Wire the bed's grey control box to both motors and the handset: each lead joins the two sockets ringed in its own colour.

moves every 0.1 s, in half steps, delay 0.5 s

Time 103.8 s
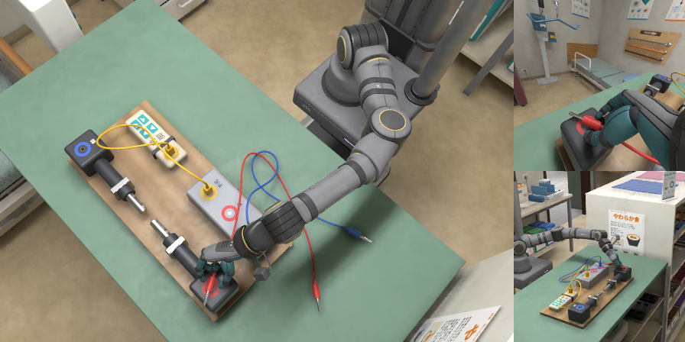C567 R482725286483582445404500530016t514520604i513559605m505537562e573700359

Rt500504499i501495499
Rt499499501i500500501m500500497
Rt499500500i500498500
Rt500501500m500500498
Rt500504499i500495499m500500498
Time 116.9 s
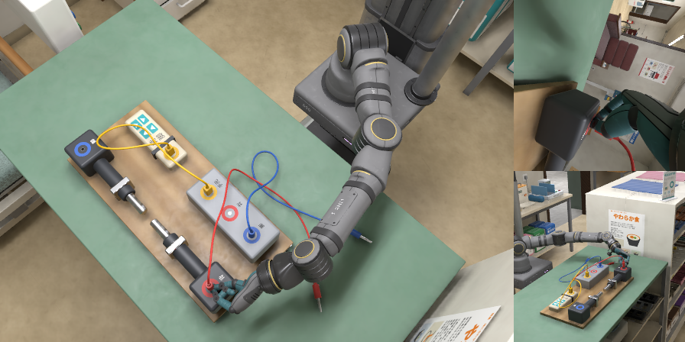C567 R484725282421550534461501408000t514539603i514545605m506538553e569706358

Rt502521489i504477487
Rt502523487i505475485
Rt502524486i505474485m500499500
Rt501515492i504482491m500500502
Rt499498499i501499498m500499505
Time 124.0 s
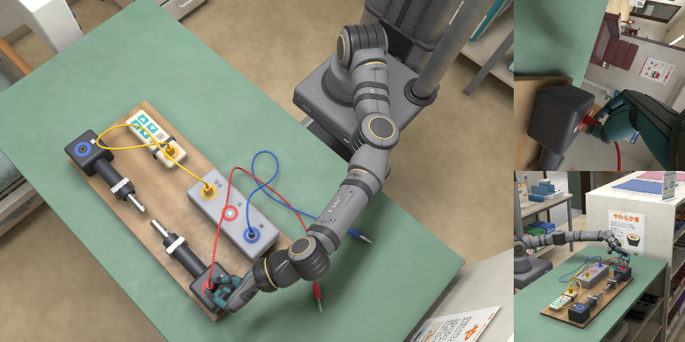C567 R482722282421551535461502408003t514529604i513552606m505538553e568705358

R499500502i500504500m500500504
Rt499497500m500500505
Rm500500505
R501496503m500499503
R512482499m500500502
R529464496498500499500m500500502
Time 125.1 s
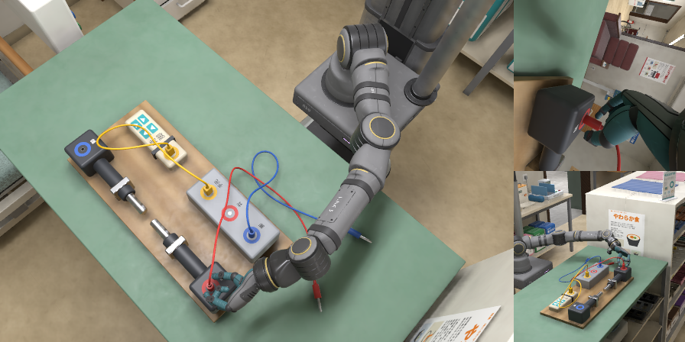C567 R483722282421551535460502408016t513520604i513559605m505537559e568705358

R570474529477492460500m500499501
R568482533479494461500
R566488534480494459500
R565494536482494458500
R562496537482496458500
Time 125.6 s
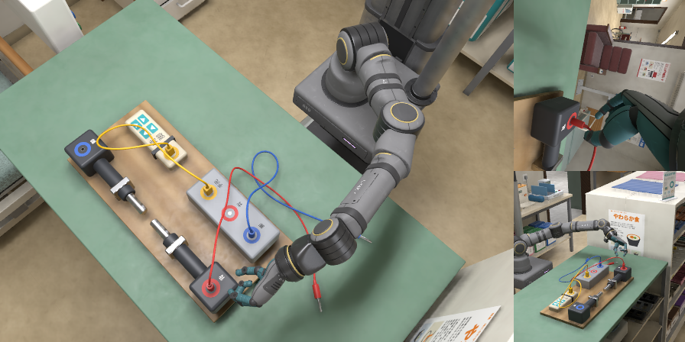C567 R497711283429565526464497407016t513520604i513559605m505537561e580694361

R562500537483498456500e526448548
R561504538483498456500e521452548
R560506538485500457500
R557508539485500457500
R554512539486502455500
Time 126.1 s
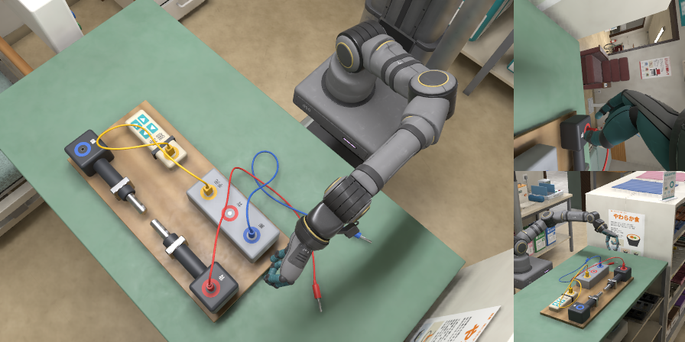C567 R513708290452587509468492406015t513520604i513559605m505536562e592680370

R552516539486504455500
R552520539488506456500e502464546
R552524539488506456500e501468545
R552528539488506456500e498468546
R550530540488508456500e494468546
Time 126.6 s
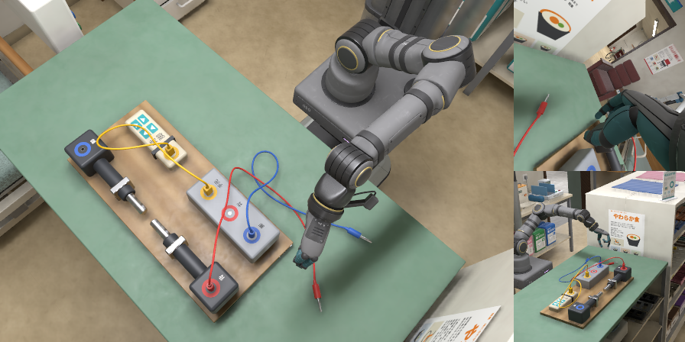C567 R529709297483598496466490407015t513520604i513559605m505536562e597668381

R548534539488510456500e489470546
R548540539488510456500e484472543
R548548539485510457500e479474539
R546554538486510460500
R545564535491508469500
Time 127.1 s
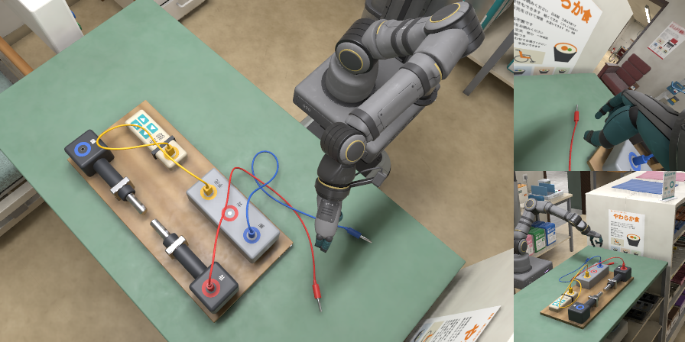C567 R542714306516598485459493409015t513520604i513559605m505536562e597660393

R539570530495506482500
R529566523497502492500
R515556514
R505540507
R501524503
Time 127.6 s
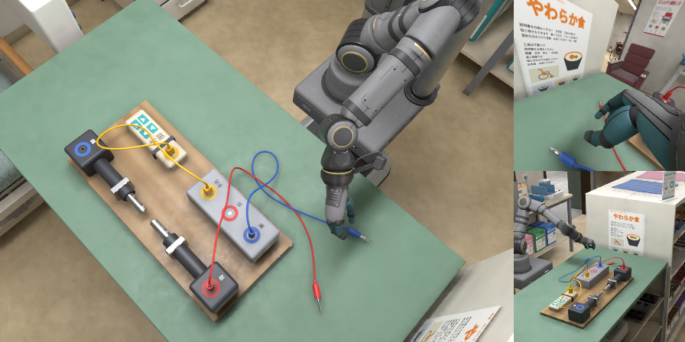C567 R555723314545585472451498413015t513520604i513559605m505536562e594653402

R499510502
hold
hold
hold
R498504499
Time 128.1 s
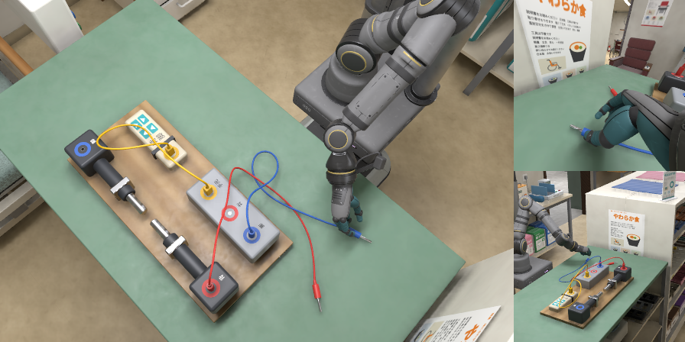C567 R561737318551580469449500414015t513520604i513559605m505536562e593654400

R496512498
R496518498
R496522498501502498500
R498524499
R497524501
R497520501
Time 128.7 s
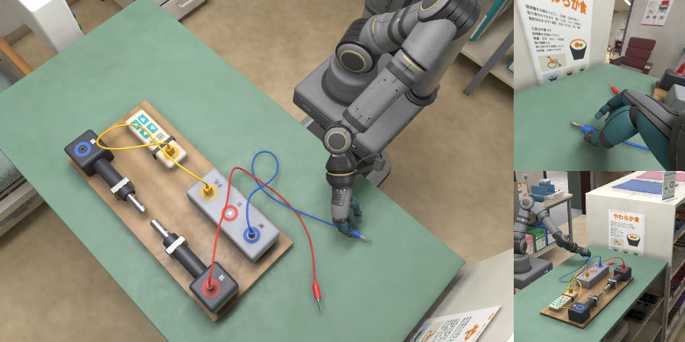C567 R562739318551580469449500414015t513520604i513559605m505536562e594655399

R497514501
R497508501
R498506499
R500502500
hold
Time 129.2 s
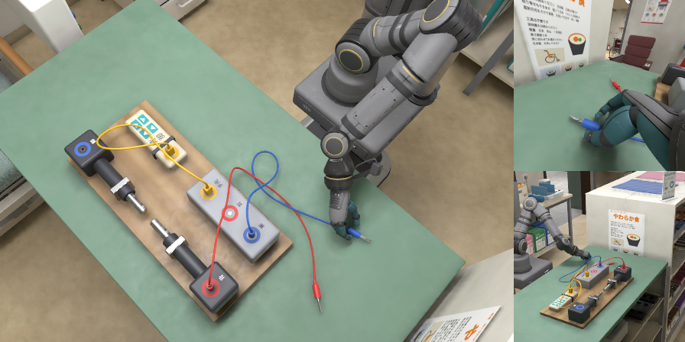C567 R561744318552580469448500415015t513520604i513559605m505536562e595657394

Rt499500500
hold
hold
Rt499505500i500496500
hold
Ri500495500
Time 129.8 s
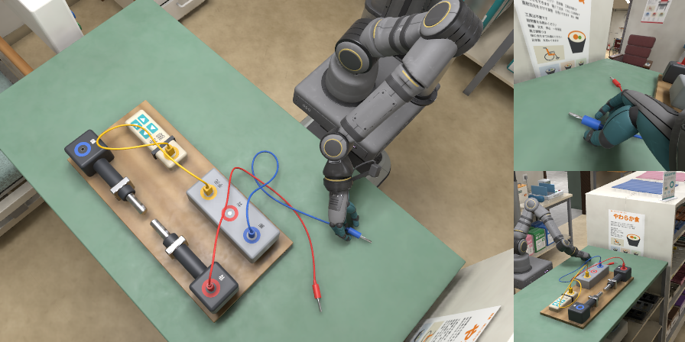C567 R561746318551580469448500415015t513520604i513559605m505536562e596659392

Rt499505500i500495500
Rt499505500i500495500
Rt499505500i500495500
Rt499505500i500495500
Rt499503499i500496499
Rt500509497i501491497m500500498
Rt500514494i502486494m500500497
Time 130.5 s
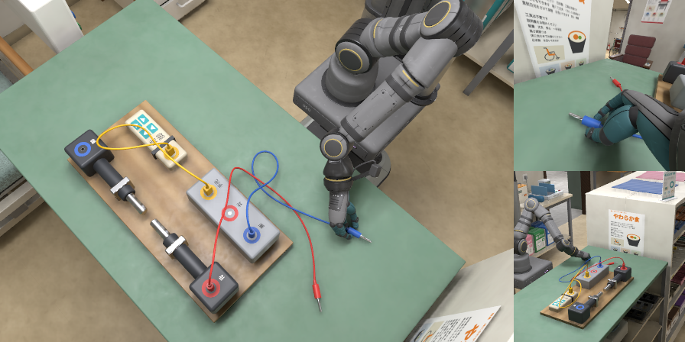C567 R561745318551580469448500415007t514525605i513554605m505536562e596659392

Rt501515494i503486494
Rt501516494i503485494m500500497
Rt500513496i502488496
Rt500508498i501492498m500500497
Rt499507498i500493498
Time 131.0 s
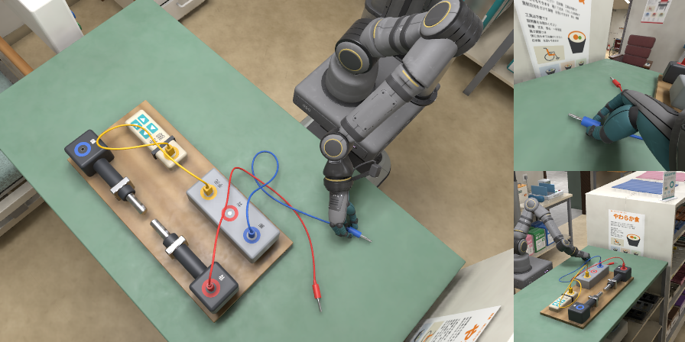C567 R561745318551580469448500415003t514528605i513551606m505536561e596659392

R497502501t500508498i501491497m500500497
Rt500510497i501489496
Rt501512496i502488496m500500498
Rt500513496i502487496m500501498
Rt500515495i502486495
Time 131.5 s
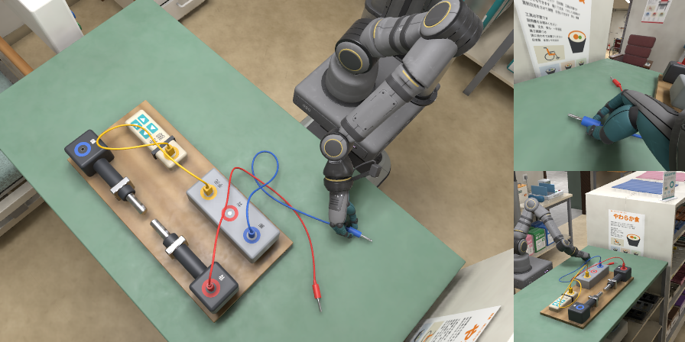C567 R561746318551580469448500415003t514528604i514551605m505537557e596659392

Ri502485495
Ri502485494
Rt501515495
hold
R495492502
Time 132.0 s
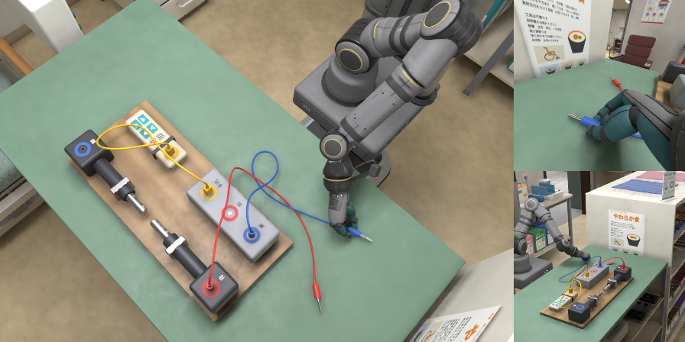C567 R561746318551580469448500415003t514528604i514550605m506537553e596659392

R485472504
R467448509t501513496i502488496
R444432515t500509498i501492498e467468531
R423426521500498504500t500507498i501493498e467472526
R410424525503494512500e473480520
R400424527506490520500m500500501e479488512
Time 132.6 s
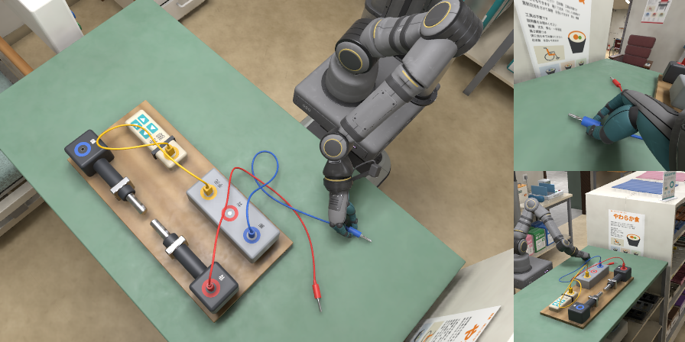C567 R561745318551580469448500415003t514528604i513550605m506538553e595659392

R398426528507488528500t500509497i501491497e484496501
R395428529507486532500t501511497i502490497
R395432529508486535500t501512496i502488496m500500499
R392434530508486535500t501510497i502490497
R392438530508486535500t500507498i501493498
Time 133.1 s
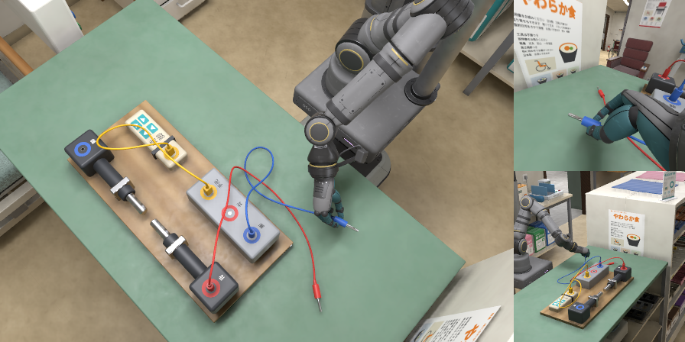C567 R549731322550581470449499414004t513528605i513551606m506538553e589652399

R390440529507486537500t500508498i501491497
R390442529509486537500t501510497i502489496
R390444529509486537500t501512497i502488496e454500485
R388448530506486538500t501514495i502487495e451502481
R387450532506486538500t502515495i502486495e449506482
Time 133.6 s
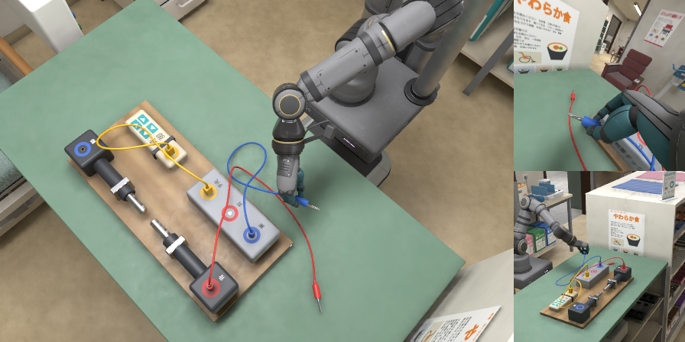C567 R525716328531593479459493409003t513528604i513551606m506538553e584651398

R387452532506486538500t501516494i502485494e446508483
R387454532508486539500e444512482
R386458534506488538500e441514480
R384462533505488540500e438518481
R383466535505488540500e434522484
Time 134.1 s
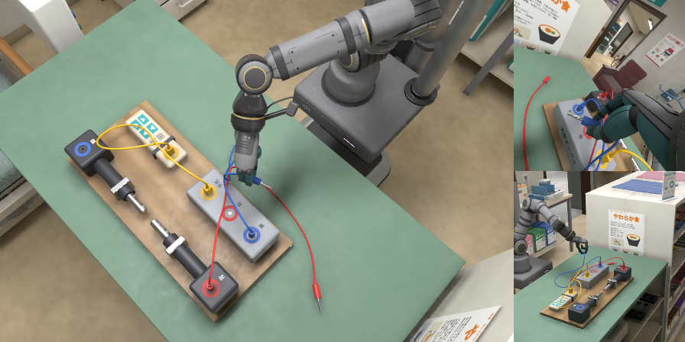C567 R497702336502599487474488404003t514528605i513550605m506538553e571651394

R382468534505488540500e431524487
R382472534505490540500e427528491
R382478534507490541500
R382484534507490541500
R379490535507492541500
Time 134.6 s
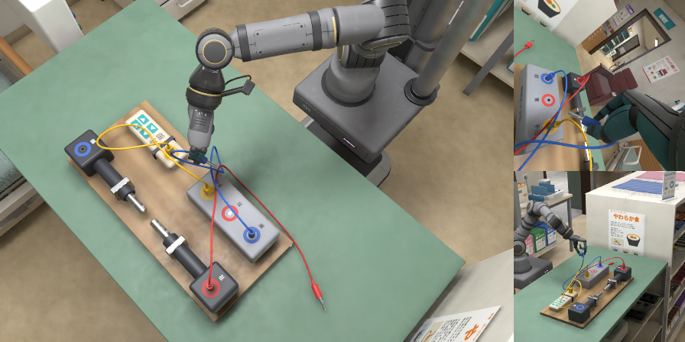C567 R473693343477597491487488402003t514529604i513550605m506538553e560654390

R378498537505492540500
R379510535507492541500
R382524534507492541500
R387546532506492538500
R397566530504494533500e432564521
